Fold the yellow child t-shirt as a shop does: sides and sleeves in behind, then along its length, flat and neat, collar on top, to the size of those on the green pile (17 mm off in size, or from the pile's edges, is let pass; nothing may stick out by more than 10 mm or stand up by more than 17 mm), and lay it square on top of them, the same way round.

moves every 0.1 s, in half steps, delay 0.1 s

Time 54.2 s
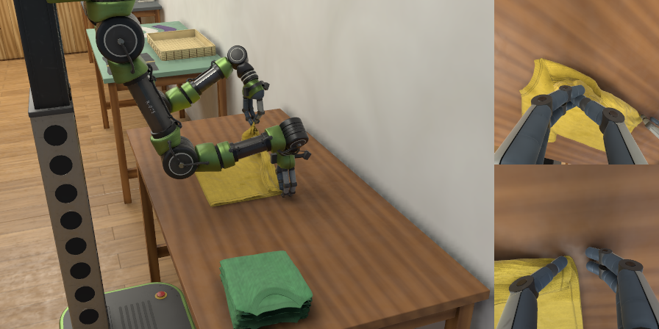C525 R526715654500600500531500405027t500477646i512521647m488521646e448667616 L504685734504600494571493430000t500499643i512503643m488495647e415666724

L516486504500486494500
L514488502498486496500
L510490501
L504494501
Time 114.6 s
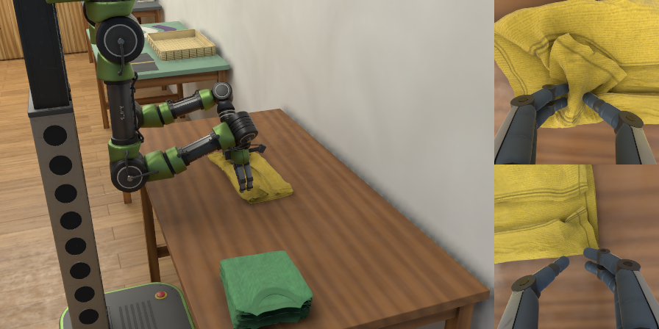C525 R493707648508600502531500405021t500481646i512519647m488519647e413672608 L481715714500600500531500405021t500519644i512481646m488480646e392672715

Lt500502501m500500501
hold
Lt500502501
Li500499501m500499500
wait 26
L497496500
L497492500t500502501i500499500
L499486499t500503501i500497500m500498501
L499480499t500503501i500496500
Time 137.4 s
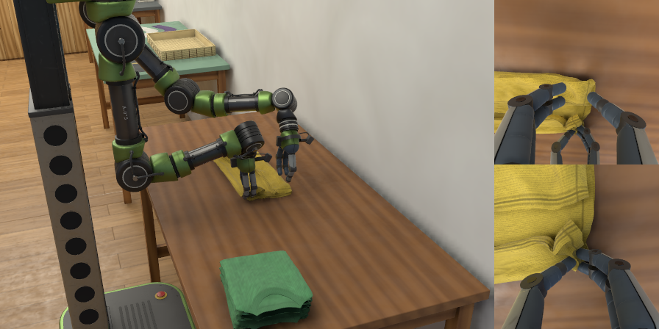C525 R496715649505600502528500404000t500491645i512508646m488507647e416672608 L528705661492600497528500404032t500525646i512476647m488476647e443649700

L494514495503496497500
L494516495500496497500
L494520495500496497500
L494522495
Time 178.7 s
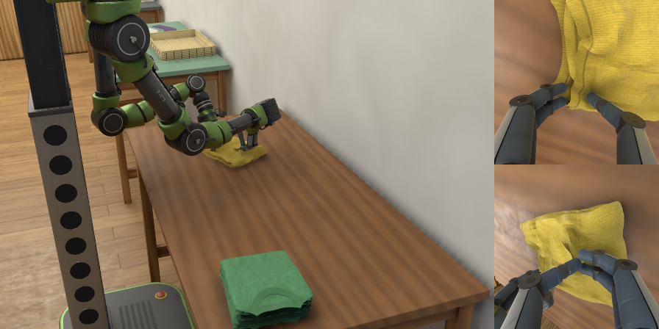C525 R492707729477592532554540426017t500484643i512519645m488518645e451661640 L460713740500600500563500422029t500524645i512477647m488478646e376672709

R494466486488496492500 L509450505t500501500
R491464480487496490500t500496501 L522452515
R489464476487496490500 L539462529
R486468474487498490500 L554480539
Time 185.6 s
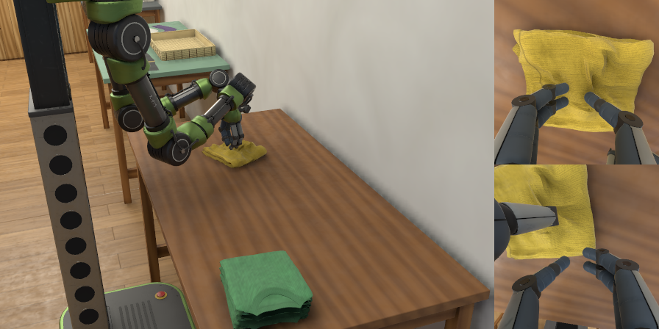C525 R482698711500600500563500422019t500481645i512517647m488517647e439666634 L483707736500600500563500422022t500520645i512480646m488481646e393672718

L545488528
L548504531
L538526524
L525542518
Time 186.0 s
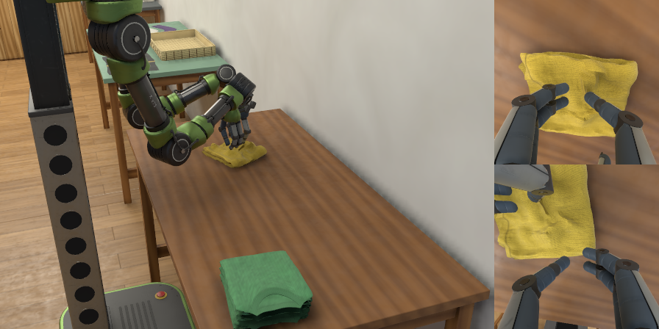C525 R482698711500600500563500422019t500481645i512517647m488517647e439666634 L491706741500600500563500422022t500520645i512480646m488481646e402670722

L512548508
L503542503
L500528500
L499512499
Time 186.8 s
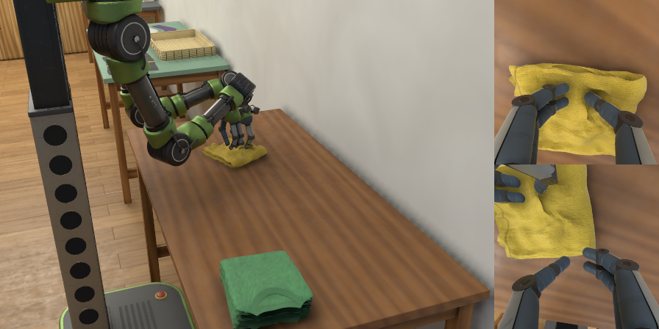C525 R482698711500600500563500422019t500481645i512517647m488517647e439666634 L492710742500600500563500422023t500520645i512481646m488481647e403670722

L518458492
L528470488m500501500
L535488486
L538504486
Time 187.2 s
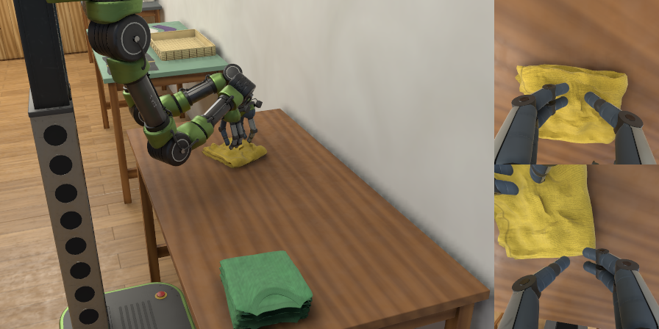C525 R482698711500600500563500422019t500481645i512517647m488517647e439666634 L495705741500600500563500422023t500520645i512480646m488480647e406669723

L532524489
L521542492
L508548494
L503544497m500499500
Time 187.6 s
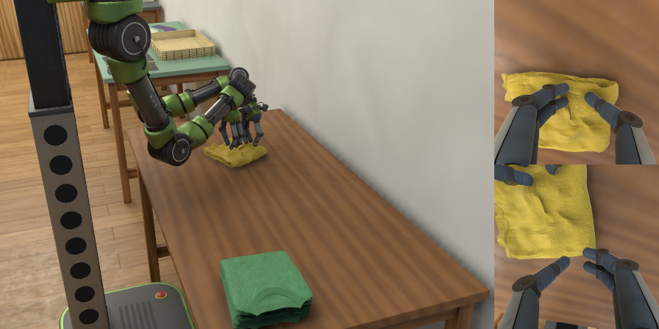C525 R482698711500600500563500422019t500481645i512517647m488517647e439666634 L501711740499600500563500422022t500520645i512480646m488481647e410668724

R500500494501500501500 L500528497
R503502491506498503500
R505504489507498504500 L499496499503500500500
R508506488510498504500 L499484499
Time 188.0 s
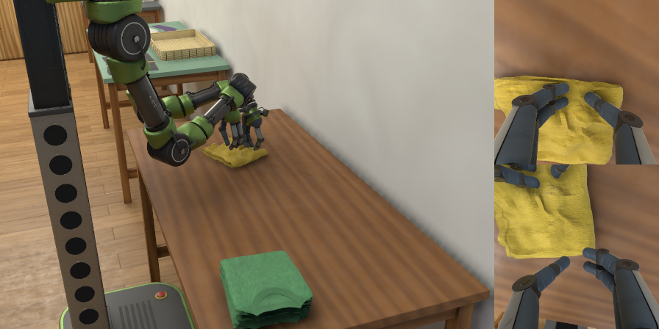C525 R482698710499600501563502423019t500481645i512517647m488517647e439666634 L501714740500600500563500422022t500520645i512481646m488481646e409668724

R510506487511498505500 L500472497503500503500
R509506484513498507500 L500464497503500503500
R509506484514498508500 L501460496506498505500
R508508483514498508500 L503460491507498507500
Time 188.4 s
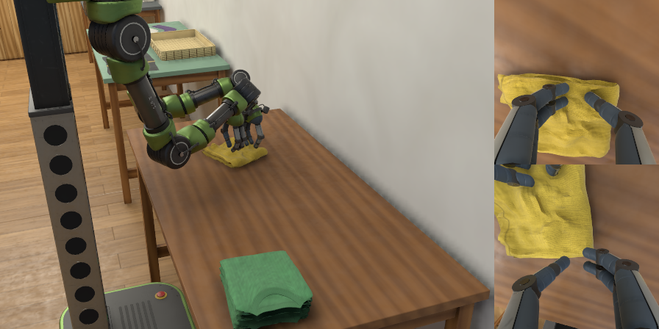C525 R484699708495599509564510424019t500481645i512517647m488517647e439667630 L501709740498600502563503422023t500520645i512481646m488480647e411668723

R509510481514496508500 L509462481510498512500
R511510480514496508500 L518466473513496518500
R512510481516496509500 L526472461515496522500
R512508481516498509500 L530478457515496522500
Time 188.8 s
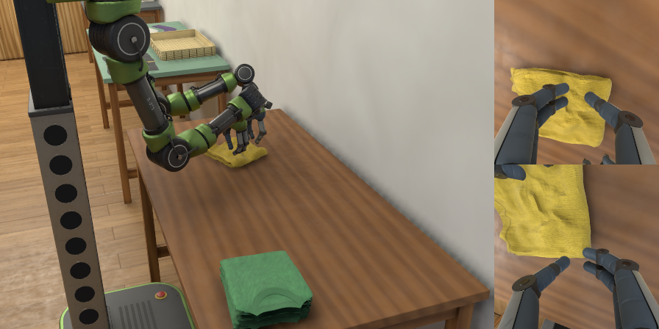C525 R485701706491598516565518426019t500481645i512517647m488517647e439668628 L503704737491599507564511424023t500520645i512481646m488480647e414666723

R511508483514498508500 L528486458513496521500
R509508484514498508500 L524494462513498518500
R508508486513496507500 L520498467512498514500
R508508486511498505500 L519500471512498511500
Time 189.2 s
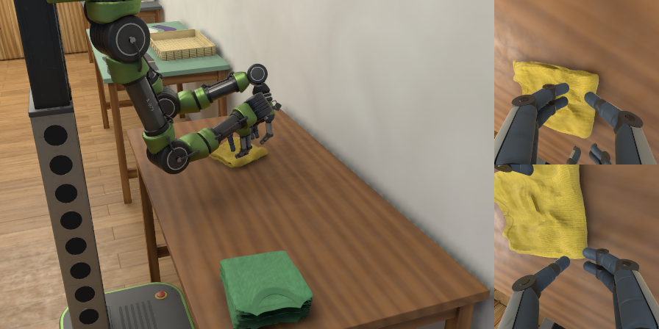C525 R487702704485596524565527429019t500481645i512517647m488517647e439668626 L507702731479597515563525426023t500520645i512481646m488480647e424663721

R505506489510498504500 L516500474509498508500
R505506489510498504500 L514502480507500507500
L508500486504500507500
hold
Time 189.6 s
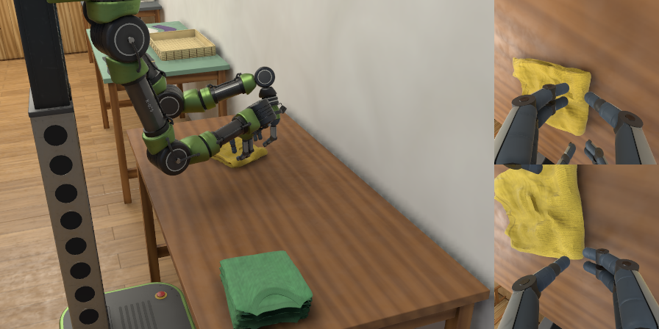C525 R488704702483594529565533432019t500481645i512517647m488517647e439668624 L510702727474595519562532428023t500520645i512481646m488480647e428660719

hold
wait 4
R499498501
hold
hold
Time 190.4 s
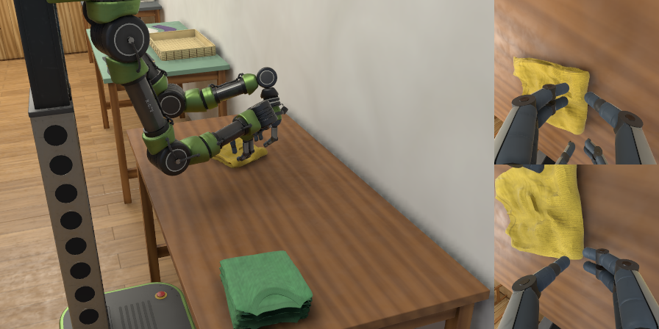C525 R489704702482594530565534432019t500481645i512517647m488517647e440668624 L510702727473594520561533428023t500520645i512481646m488480647e430660719

hold
R499504499 L499502499
R497508497 L500506497
R498514496 L500508497
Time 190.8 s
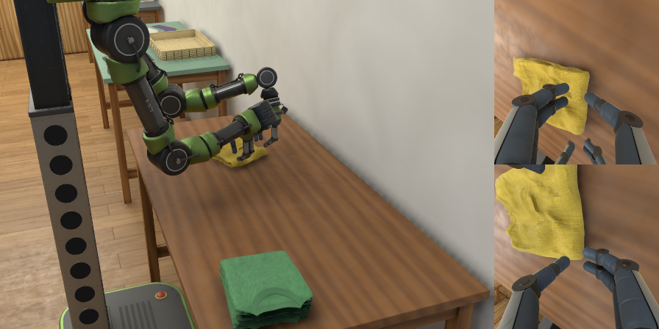C525 R489704702482594530565534432019t500481645i512517647m488517647e440668624 L510703726473594520561533428023t500520645i512481646m488480647e430660719

R498516496 L500510497
R498518496 L500512497
R498520496 L500514497
R499520499 L500516497
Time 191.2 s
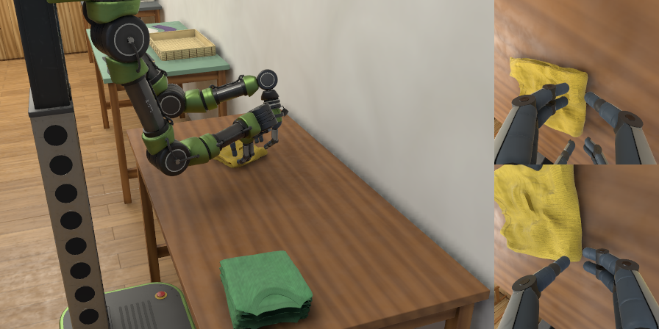C525 R489707702482594530565534432019t500481645i512517647m488517647e439669624 L511705726473594520561533428023t500520645i512481646m488480647e430660719

R499520499 L500516497
R499520499 L500518497
R499518499 L499518499
R499516499 L499518499
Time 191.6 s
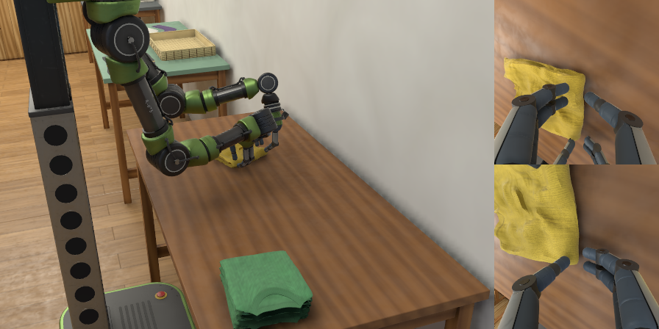C525 R489711701482594530565534432019t500481645i512517647m488517647e439669623 L511708726473594520561533428023t500520645i512481646m488480647e430660718

R499516499 L499518499
R497514500 L499518499
R497510500 L499516499
R496506502 L499514499
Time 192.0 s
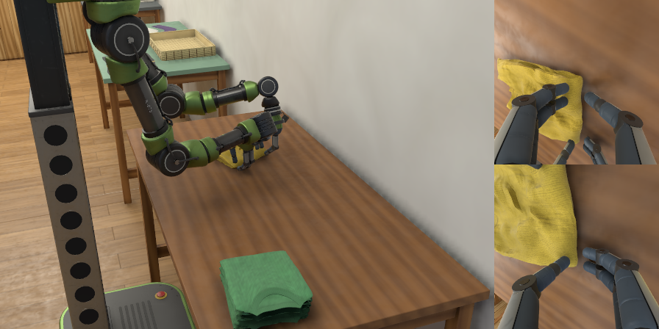C525 R488713701482594530565534432019t500481645i512517647m488517647e439669623 L511711726473594520561533428023t500520645i512481646m488480647e430660718

R496504504 L497514500
R493502507 L497514500
R492502509 L497512500
R493500507
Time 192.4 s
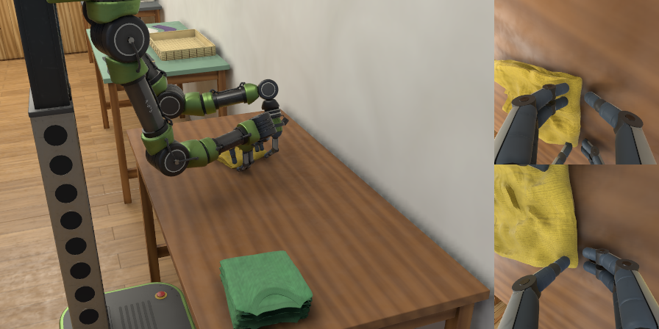C525 R488714702482594530565534432019t500481645i512517647m488517647e439669623 L511713726473594520561533428023t500520645i512481646m488480647e429660718

R493500504
hold
R496498502
hold
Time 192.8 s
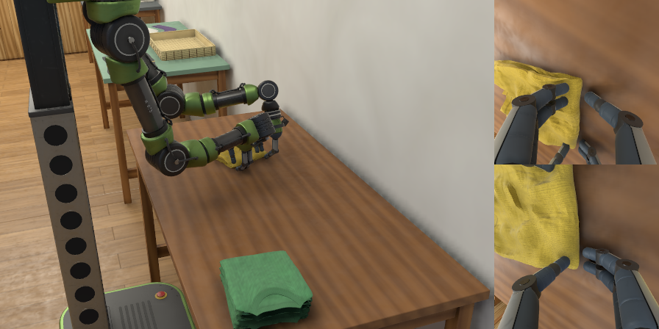C525 R487714703482594530565534432019t500481645i512517647m488517647e438669624 L511714726473594520561533428023t500520645i512481646m488480647e429660718

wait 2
R496502504493500493500t500505500i500495500m500495500 L494502503493498493500t500495500i500505500m500505500
R493504507487502488500 L492504506487498488500
R492504509487502488500t500505500i500495500m500495500 L489504509487498488500m500505500
R490504507t500505500i500494500m500495500 L492502509t500495500i500505500m500505500
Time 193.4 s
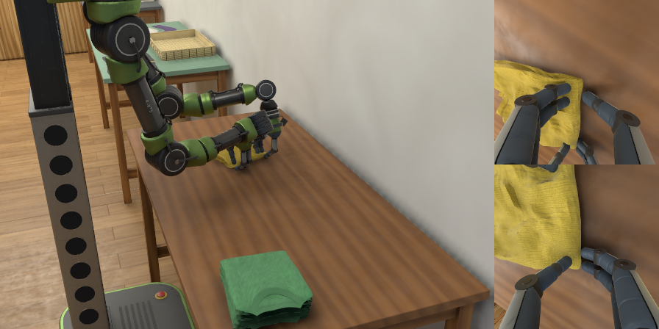C525 R487714704486595526566529430011t500485645i512514647m488513647e438669624 L511714726476596516563528427016t500516645i512484646m488484647e428661719

R493502504499500499500t500505500i500495500m500495500 L493502507497500497500t500495500i500505500m500505500
R496502504t500505500i500494500m500495500 L495504506501500501500m500505500
R497502503504500504500t500505500i500494500m500494500 L494504503504500504500t500495500i500504500m500505500
Rt500506499i500493499m500494499 Lt500495500i500504500m500505500
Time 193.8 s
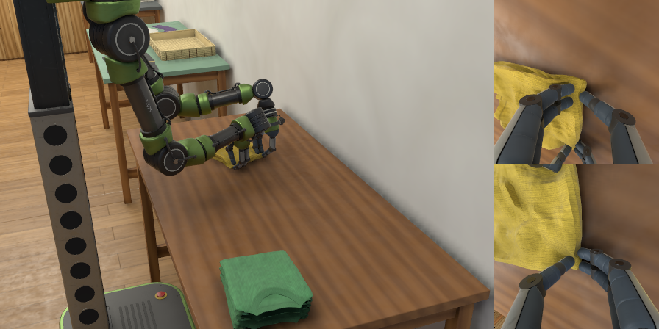C525 R486714705487596525566527430004t500489646i512510647m488509647e437669624 L510715727478596514564525427007t500513646i512489646m488489647e425662720

R497502500503500503500t500502499i500493499m500493499 L496502502504502504500t500494500m500506500
Ri500492499m500493499 L496504502504502504500t500493499i500504500m500506499
Rm500493499 Lt500499499i500505500m500507499
Rt500506498i500496498m500497498 Li500505500m500507499
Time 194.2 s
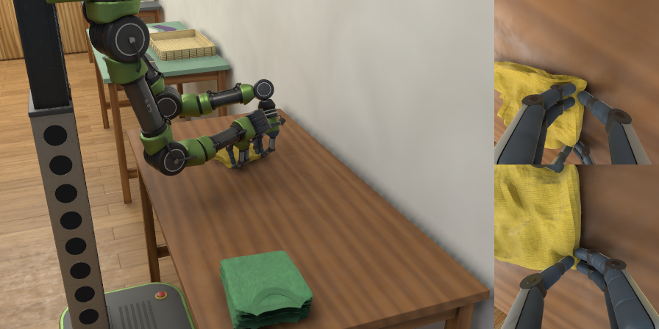C525 R486714705486595526566529430000t500488646i512505648m488505648e438669624 L510714728476596517563529427002t500510647i512491647m488491648e426661719

Rt500512496i500493496m500494497 Li500506500m500508499
Rt500517493i500490494m500491495 L497504500t500496498i500502499m500503498
Rt500517493i500489494m500489495 Lt500491497i500505498m500506497
Rt500515493 Lt500486495i500508496m500510495
Lt500484493i500511495m500512494
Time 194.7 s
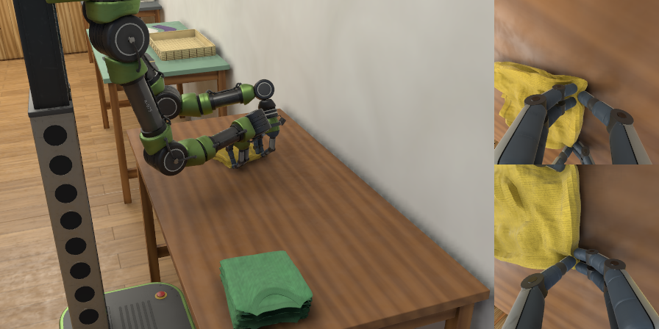C525 R486714705486595526566529430000t500490646i512505647m488505647e438669624 L509714728476595517562529427000t500510646i512492647m488493647e427661719

hold
Lt500487494
R499500499 L497502500
R499498499 L497498500
R497494500 L497494500
R499488501 L497490500
R499484501 L496486502
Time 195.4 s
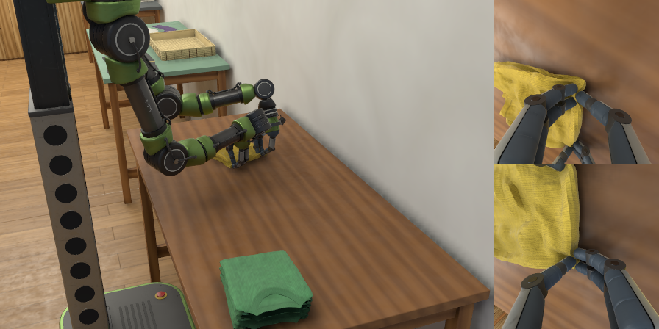C525 R486714705486595526566529430000t500491646i512504647m488505647e437669624 L509714728475595517562529427000t500507645i512493646m488494647e427661719

R497482500 L496482502
R497480500m500490495 L496480502
R497478500 L497478500i500506497
R497478500 L497478500
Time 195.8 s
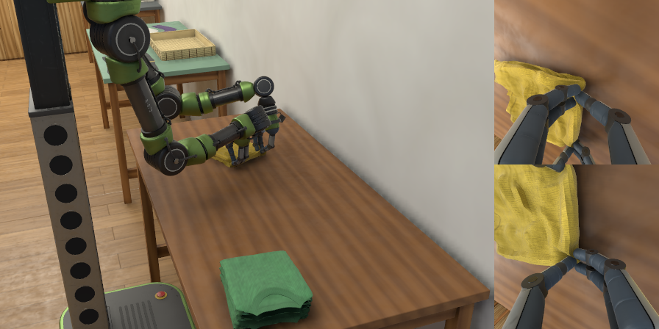C525 R486711705486596526566529430000t500491645i512504646m488504646e437669624 L509711728475595517562529427000t500507645i512497645m488493647e426662720

R497478500 L499478499
R497480500 L497478500
R499478501 L497478500
R499480501 L497480500
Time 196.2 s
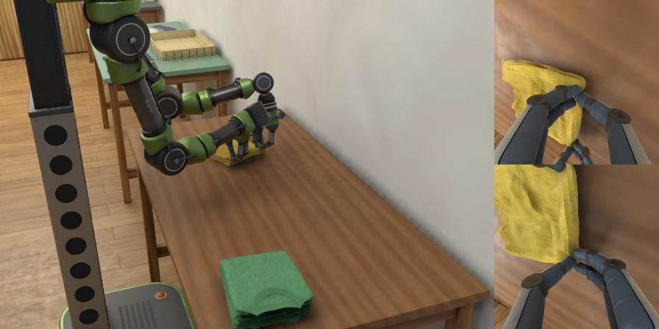C525 R485708705486596526566529430000t500491645i512504646m488503646e438669625 L509708728475595517562529427000t500506645i512498645m488493647e427661720

R499482501 L499480501
R497484500 L499482501
R499486499 L499484499
R499490499 L499490499
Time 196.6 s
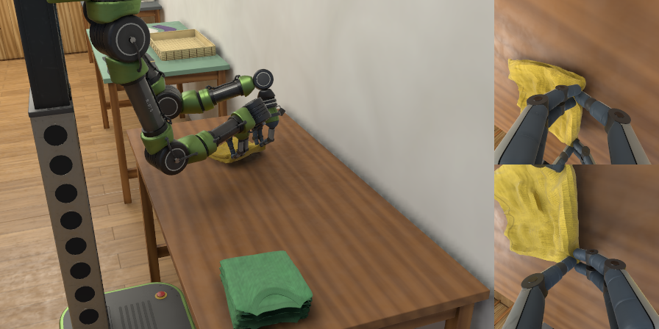C525 R485705706486595526566529430000t500491645i512504646m488503646e438669625 L509705729475595517562529427000t500506645i512498645m488493647e427661720

R499494499
hold
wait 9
R497494500 L497494500
R497488500499500499500 L497488500499500499500
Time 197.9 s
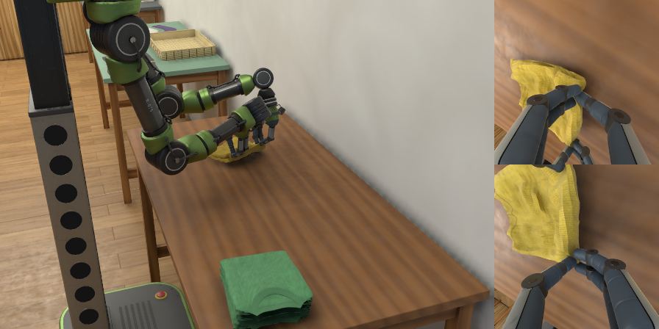C525 R485704706486595526566529430000t500491645i512504646m488503646e438669625 L509704728475595517562529427000t500506645i512498645m488493647e427661720

R497484500 L497482500497500497500
R496480502497500497500 L496480502
R496478502496500496500 L496478502496500496500
R496474502496500496500 L496476502
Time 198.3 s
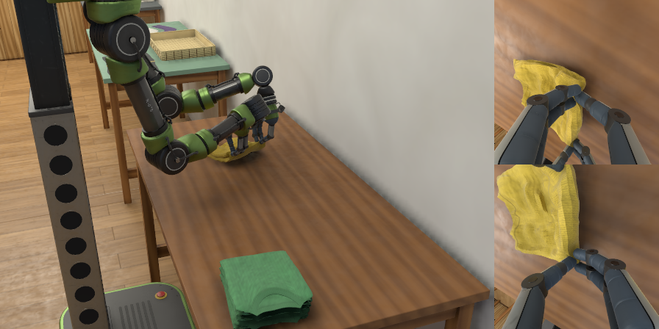C525 R485702706487596525566527430000t500491645i512504646m488503646e438668626 L509702729476596516563528427000t500506645i512498645m488493647e427661720

R497474503496500496500 L496474502496500496500
R496472502496500496500 L496472502496500496500
R496472502496500496500 L496470502496500496500
R496470502494500495500 L497470503494500495500
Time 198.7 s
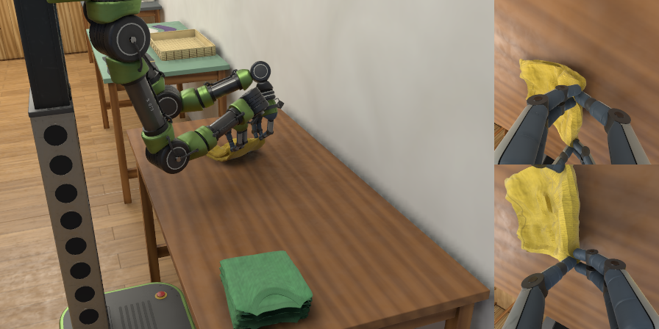C525 R485698706489597523566524429000t500491645i512504646m488503646e439668626 L508698729478597514563525426000t500506645i512498645m488493647e426661721

R496470502494500495500 L496470504
R497470503494500495500 L494470503496500496500
R494472503 L496472502496500496500
R497472503496500496500 L496472502496500496500
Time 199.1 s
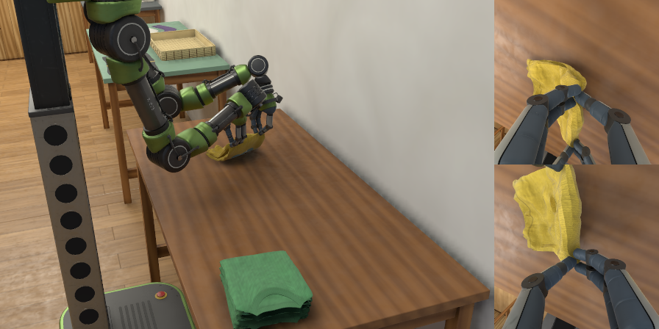C525 R485693707492598519567520429000t500491645i512504646m488503646e439668628 L508693730481598511564521426000t500506645i512498645m488493647e426661722

R496474502 L496476502496500496500
R496476502496500496500 L496476502496500496500
R496480502 L497480500
R497484500497500497500 L497482500497500497500
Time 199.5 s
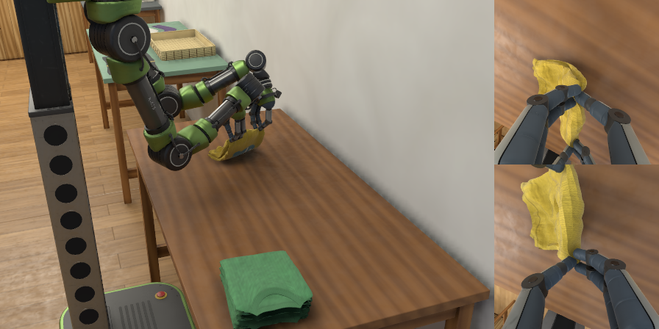C525 R484689707494598517567517428000t500492645i512504646m488503646e440667630 L508689730484598509564517425000t500506645i512498645m488493647e426661722

R497488500
R499492499499500499500
L499496499
R499498499
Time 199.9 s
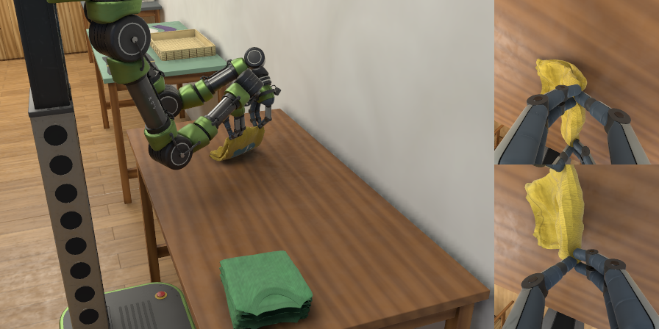C525 R484688707495599516568516428000t500492645i512504646m488503646e440667630 L508688730484598508564516425000t500506645i512498645m488493647e426661723

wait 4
R499496499 L499496499
R499488499e503488503 L499488499e501488501
R499476499e503474503 L499474499e501476501
R499460499e503460503 L499460499e501460501
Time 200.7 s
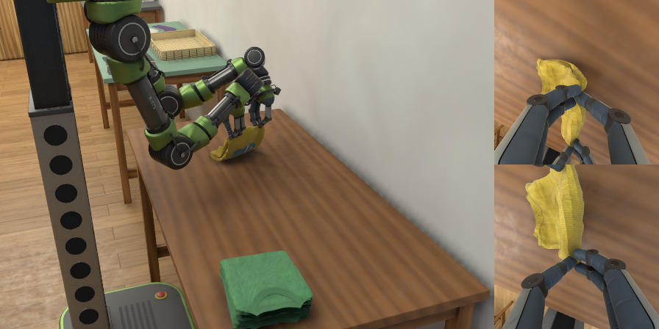C525 R484687707495599516568515428000t500492645i512504646m488503646e440667630 L508687730484598508564516425000t500506645i512498645m488493647e426661723

R499448499e503450503 L497448500e501450501
R499436499e504444504 L497436500e504444501
R499432499e506442505 L499432499e506442503
R499436499e504442504 L499436499e504442501
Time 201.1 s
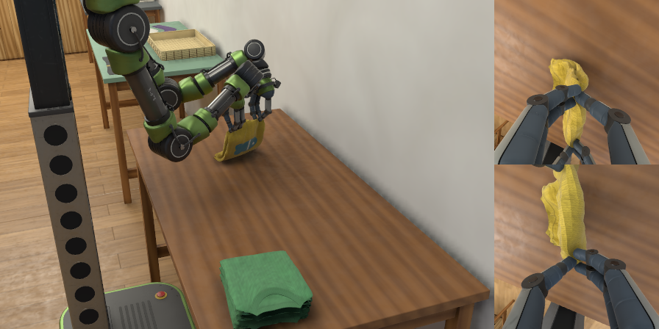C525 R484680707495599516568515428000t500492645i512504646m488503646e441660630 L508680730485598508564516425000t500506645i512498645m488493647e426654723

R499440499e503442503 L499440499e503442500
R499444499e501442501 L499442499e501442501
R497442500e501442501 L499442499e501442501
R496442499e501442501 L499442499e503442500
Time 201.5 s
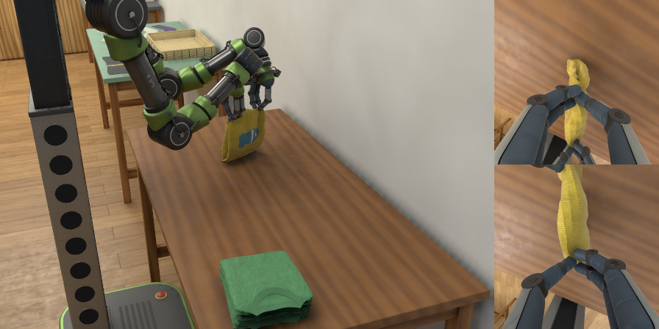C525 R484668707495599516568515428000t500492645i512504646m488503646e441648631 L508668730484598508564516425000t500506645i512498645m488493647e427642723

R497444497e501442501 L499444499e501442501
R497444497e501442501 L499444499e501442501
R499444499e501442501 L497442497e501442501
R499444499e503442503 L497442497e501442501
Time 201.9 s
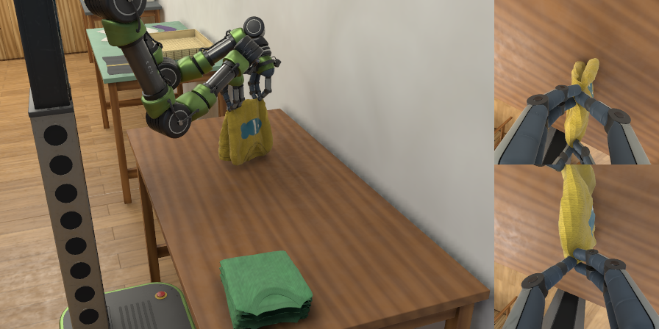C525 R484660707495599516568515428000t500492645i512504646m488503646e441641631 L508660730484598508564516425000t500506645i512498645m488493647e427635723

R499442499e503442503 L497440497e503442500
R499442499e503442503 L499442499e501442501
R499440499e503442503 L499440499e503442500
R499444499e503442503 L499444499e501442501
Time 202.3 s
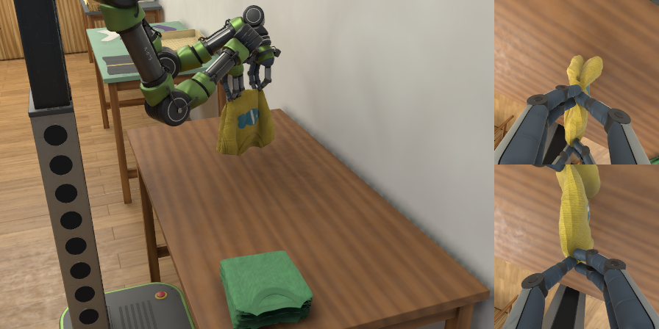C525 R484650707495599516568515428000t500492645i512504646m488503646e441630631 L508650730484598508564516425000t500506645i512498644m488493647e427624723

R499442499e503442503 L499442499e501442501
R499446499e501442501 L499446499e501442501
R497452497e500444500 L497452500e499444501
R497464497e499454499 L497464500e497454500
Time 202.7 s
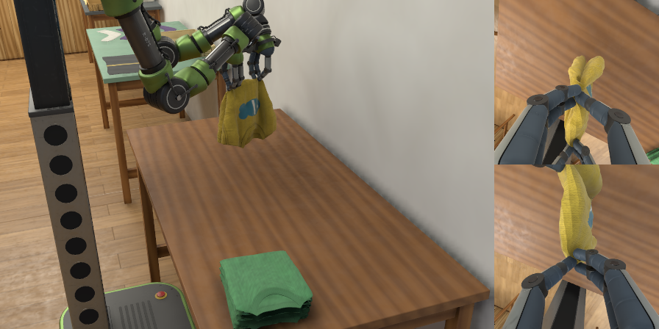C525 R484642707495599516568515428000t500492645i512504646m488503646e441623631 L508642730484598508564516425000t500506645i512498644m488493647e427617723

L496478499
hold
hold
hold
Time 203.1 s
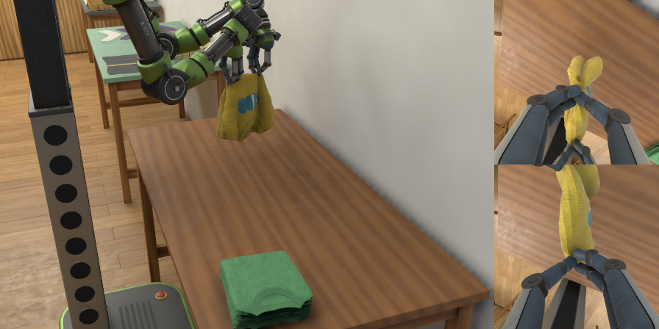C525 R484638707495599516568515428000t500492645i512504646m488503646e440617630 L507638730484598508564516425000t500506645i512498644m488493647e426612723

hold
R497496500
hold
L499498499
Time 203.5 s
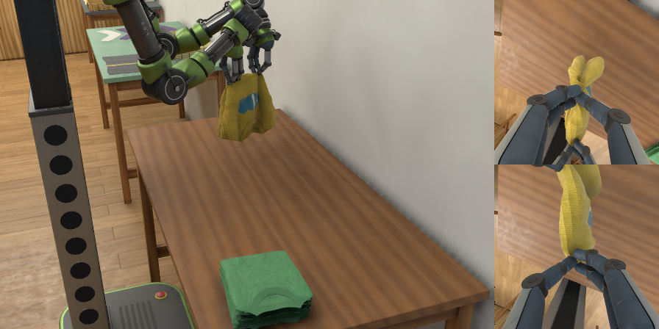C525 R484638707495599516568515428000t500492645i512504646m488503646e440617630 L508638730484598508564516425000t500506645i512498644m488493647e426612723

hold
hold
hold
hold
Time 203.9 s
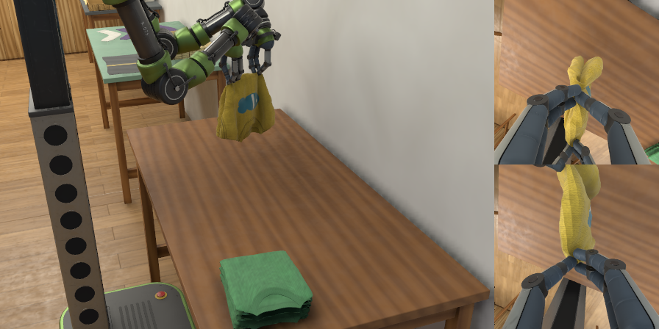C525 R484638707495599516568515428000t500492645i512504646m488503646e440617630 L508638730484598508564516425000t500506645i512498644m488493647e426611723

hold
hold
hold
hold
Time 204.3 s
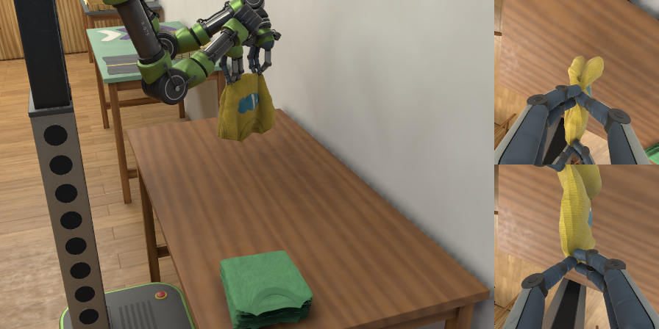C525 R484638707495599516568515428000t500492645i512504646m488503646e440617630 L508638730484598508564516425000t500506645i512498644m488493647e426611723

hold
hold
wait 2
R499504499 L497504497
R499518499e503516503 L497518497e501516501
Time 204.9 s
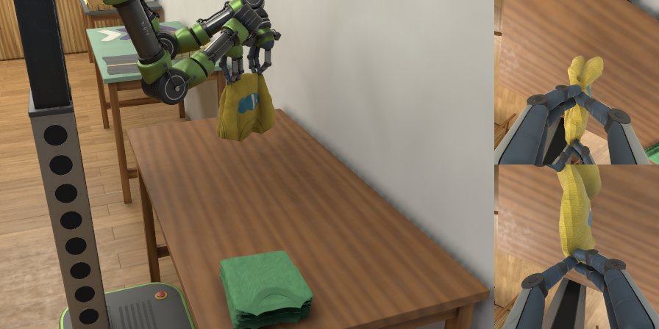C525 R484638707495599516568515428000t500492645i512504646m488503646e440617630 L508638730484598508564516425000t500506645i512498644m488493647e426611723

R499538499e501534501 L499538499e501534501
R497556497e500550500 L499556499e500550500
R499562499e500554500 L499560499e500554500
R499558499e501554501 L499556499e501554501
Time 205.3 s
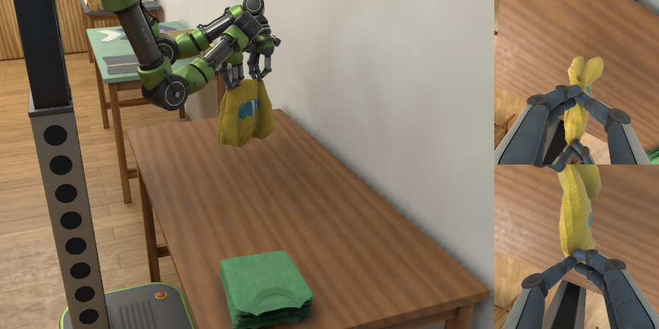C525 R484644707495599516568515428000t500492645i512504646m488503646e440621630 L508644730484598508564516425000t500506645i512498644m488493647e426616722

R499554499e503554503 L499554499e501554501
R497548497e504554504 L499548499e504554501
R497536497e506550505 L499536499e507548501
hold
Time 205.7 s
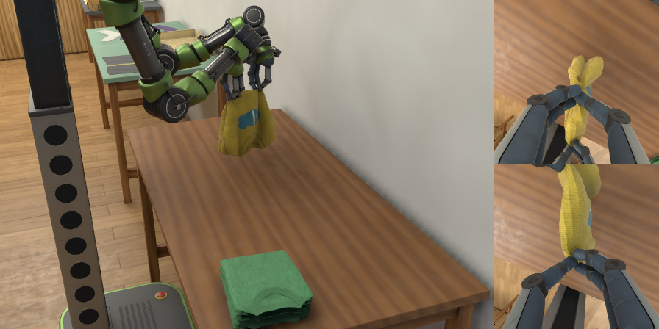C525 R484653707495599516568515428000t500492645i512504646m488503646e440630630 L508653730484598508564516425000t500506645i512498644m488493647e426625722

hold
hold
L496500499
hold
